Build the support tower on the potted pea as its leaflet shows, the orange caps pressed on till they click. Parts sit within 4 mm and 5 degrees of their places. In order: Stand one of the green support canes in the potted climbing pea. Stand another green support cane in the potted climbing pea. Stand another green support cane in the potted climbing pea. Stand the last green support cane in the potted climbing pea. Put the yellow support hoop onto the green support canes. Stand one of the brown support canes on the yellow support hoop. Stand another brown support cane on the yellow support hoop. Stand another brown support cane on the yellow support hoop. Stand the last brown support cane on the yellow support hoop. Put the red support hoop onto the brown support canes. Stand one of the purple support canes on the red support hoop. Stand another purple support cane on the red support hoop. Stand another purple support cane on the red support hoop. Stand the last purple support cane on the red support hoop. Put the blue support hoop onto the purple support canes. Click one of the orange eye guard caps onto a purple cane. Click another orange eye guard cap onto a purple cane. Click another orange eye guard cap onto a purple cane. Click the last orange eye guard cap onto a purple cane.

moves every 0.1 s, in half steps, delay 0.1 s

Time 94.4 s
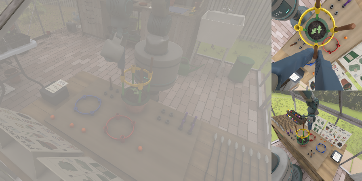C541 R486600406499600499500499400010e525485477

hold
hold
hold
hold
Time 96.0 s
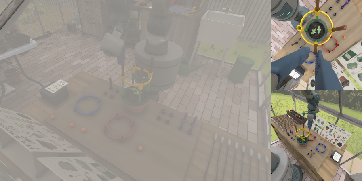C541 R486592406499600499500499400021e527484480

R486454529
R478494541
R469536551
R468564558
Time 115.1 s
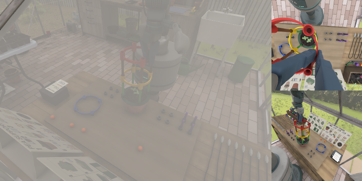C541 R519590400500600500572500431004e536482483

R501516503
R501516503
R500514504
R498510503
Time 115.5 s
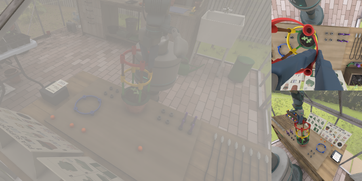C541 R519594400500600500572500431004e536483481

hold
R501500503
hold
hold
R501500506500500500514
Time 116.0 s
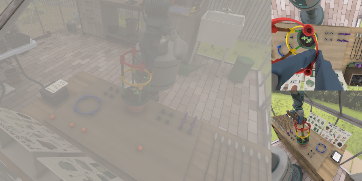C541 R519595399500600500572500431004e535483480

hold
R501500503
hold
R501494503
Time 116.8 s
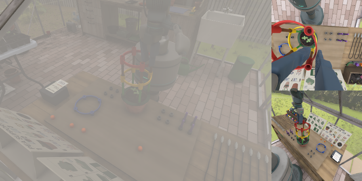C541 R520589399500600499572500431020e536482482

R545490472500494500500
R563522462500494500500
R571548456500492500500
R572564458500492500500
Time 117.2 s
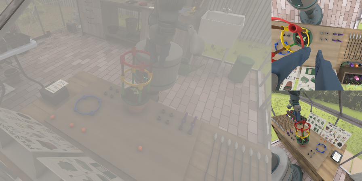C541 R531590392499600500575500434020e538483478

R566572464498492499500
R561578468497490498500
R556584472497490498500
R554588475498490499500
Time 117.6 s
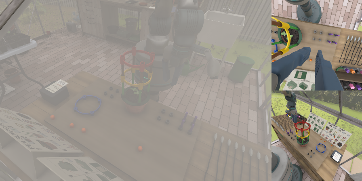C541 R545606383499600500580500440020e542488464

R550590478498492499500
R549590479498492499500
R549590479498490499500
R547590478498490499500
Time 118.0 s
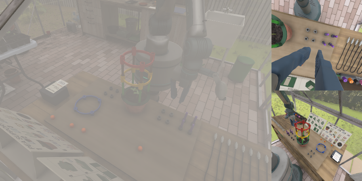C541 R556627378499600500584501445020e547497449

R544588481498492499500
R540582483498494499500
R528562490
R517544496
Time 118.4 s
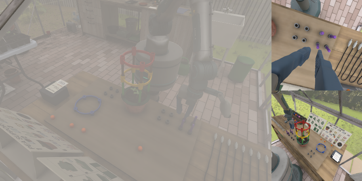C541 R566646373499600500587501450020e554508436

R507526500
R501516503
R499506502498500499500
hold
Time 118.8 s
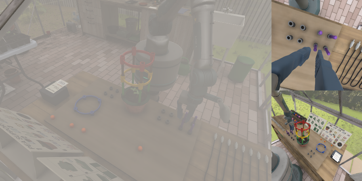C541 R567652373500600500587500450020e556513432

hold
hold
R502512501
R503528499
R503542499
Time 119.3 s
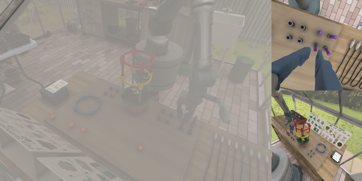C541 R567653372500600499587499450020e556514431

R499542502
R497532505
R496518507
R498506506
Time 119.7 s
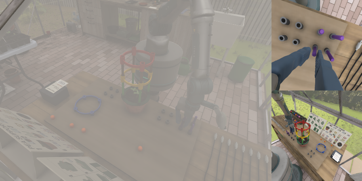C541 R567662372500600500587500450020e557519426

hold
hold
R499498502500500500480
hold
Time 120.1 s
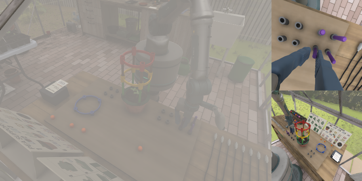C541 R567663373500600499587500450020e557520426

hold
R501496503
hold
hold
R501484503
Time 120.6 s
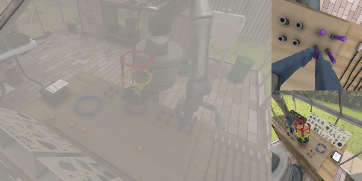C541 R567663372500600500586500450010e557520425

R501462503
R501434503
R500410504
R497396508
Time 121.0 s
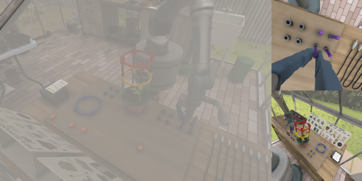C541 R567653373500600499587499450010e556515429

R494392513
R490392520
R486394525
R483398534500500500500
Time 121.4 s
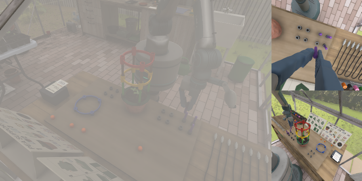C541 R565630375500600499587499450010e553502443

R476404544
R469412556
R463420564
R458426568
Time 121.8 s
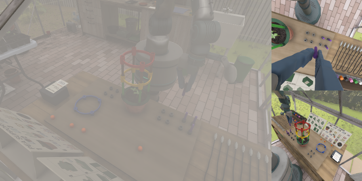C541 R560610385501600498587499450010e548491460

R453428569
R445428562
R439426554
R433424540
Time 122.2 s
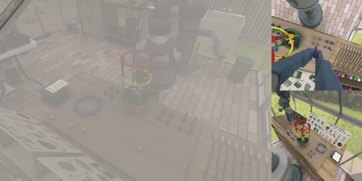C541 R549594399501600498587498450010e543483480

R428424530501500498500
R423426519
R415432514
R410442511
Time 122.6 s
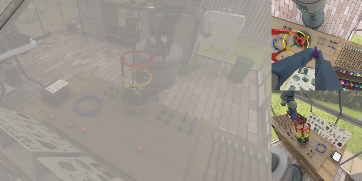C541 R532578405502600498587497450010e540480493

R403452506
R397464505
R394476503
R394486503
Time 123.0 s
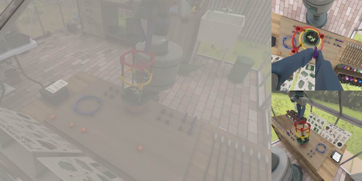C541 R511569406502600498586497450010e538480495

R397492500
R415502502
R442512501
R468516501
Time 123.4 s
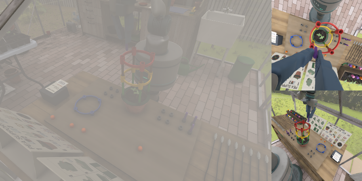C541 R491568406502600499586498450010e533481489

R487516501499500502500
R496512502
hold
hold
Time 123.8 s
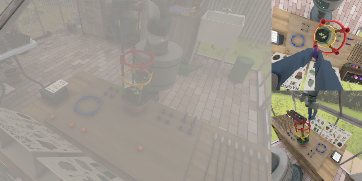C541 R489572406501600498586498450010e531482487

R502498501
hold
hold
R500510504502500501500
R498522503503500502500
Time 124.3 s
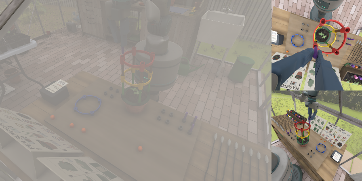C541 R489572405501600498586498450010e531482487

R499526502
R501524503
R502520504
R501512503
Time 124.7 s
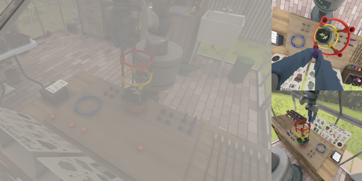C541 R488577405500600500586500450010e530482485

R501506503
hold
hold
hold
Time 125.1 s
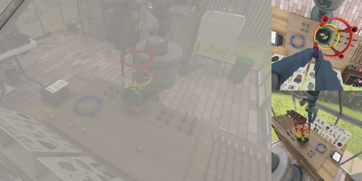C541 R488579406500600500586500450010e530482484

R501498503500500500511
hold
hold
hold
R502494501
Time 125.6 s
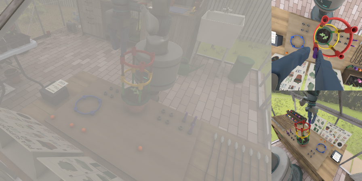C541 R488579406500600500586500450021e530482484

R504476500
R508454503
R521446509
R539452521
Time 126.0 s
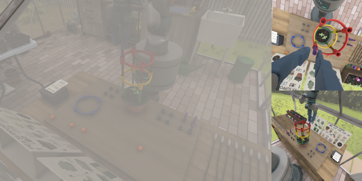C541 R489573406500600500586500450021e531482486

R565466535
R587478546
R597490549
R599496545
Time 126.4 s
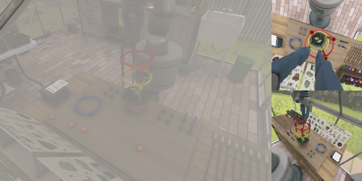C541 R505567413500600500586500450021e537480497

R601502535
R605506522
R604510498
R602514475
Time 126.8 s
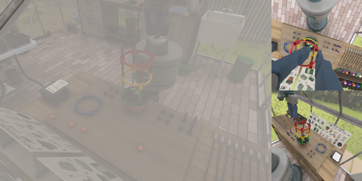C541 R527568420499600500586500450021e541480510

R597514453501500498500
R593512441
R588510433
R585510431
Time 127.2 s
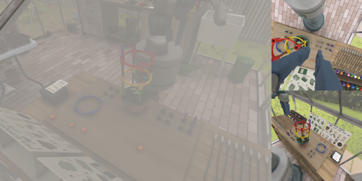C541 R548571409499600501586501450021e541480501

R579520432
R573534435
R561558446
R549580458
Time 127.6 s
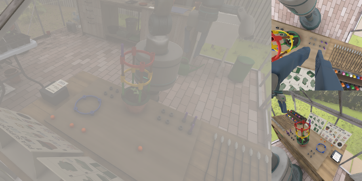C541 R564577395499600501586501450021e545482484

R536594471
R526602479
R517606485
R515606488497502501500
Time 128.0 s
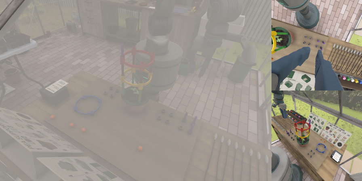C541 R572598388500600501586500450021e550487470

R510606492
R508608495
R507608497
R506604499
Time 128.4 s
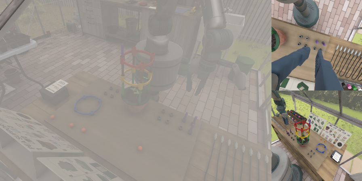C541 R574622386499600500586501449021e555493456

R502598501
R502590501
R501576503
R501560503
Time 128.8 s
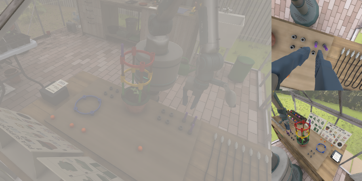C541 R575644385500600500586501449021e559503443

R501538503
R501520503
R500506504
R498500503
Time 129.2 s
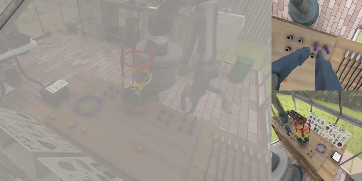C541 R575652385500600500586500449021e560508437

hold
hold
R503512502
R506530502
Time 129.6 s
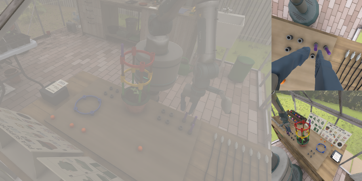C541 R575652385500600500586500449021e560509437

R503542502
R500542504
R497532505
R497518505
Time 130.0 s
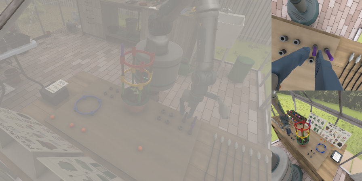C541 R575661385500600500586500449021e562514432

R498506503
hold
hold
R499496502498500499479
hold
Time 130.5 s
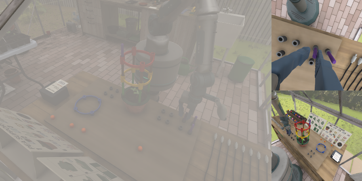C541 R575663386500600500586500449021e562516430

R501498503500500500500
R501498503
R501494503
R501474503
